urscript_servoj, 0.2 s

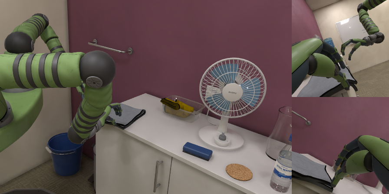R joints 9 72 9 128 -51 -82 -34, 508 67 863, 52 64 -56, 36 43 83, 34, tips 15 17 147, 23 65 144, 6 65 144. L joints 95 58 37 130 -140 -45 23, 356 281 849, 32 -69 -65, -49 47 -73, 33, tips 15 -17 147, 23 -65 144, 6 -66 144. Torso joints 520. Camera 490 -1028 1429, 13 92 -38, 99 -11 7
servoj([0.1600, 1.2535, 0.1618, 2.2396, -0.8824, -1.4393, -0.5986]) # right
rq_move(183) # right
set_thumb([0.015, 0.017, 0.147]) # right
set_index([0.023, 0.065, 0.144]) # right
set_middle([0.006, 0.065, 0.144]) # right
servoj([1.6603, 1.0081, 0.6534, 2.2733, -2.4456, -0.7822, 0.3979]) # left
rq_move(183) # left
set_thumb([0.015, -0.017, 0.147]) # left
set_index([0.023, -0.065, 0.144]) # left
set_middle([0.006, -0.066, 0.144]) # left
set_torso([0.520])

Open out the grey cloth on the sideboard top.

servoj([0.1629, 1.2470, 0.1602, 2.2504, -0.8861, -1.4426, -0.6003]) # right
rq_move(182) # right
set_thumb([0.015, 0.016, 0.147]) # right
servoj([1.6631, 1.0015, 0.6511, 2.2738, -2.4486, -0.7896, 0.4017]) # left
rq_move(181) # left
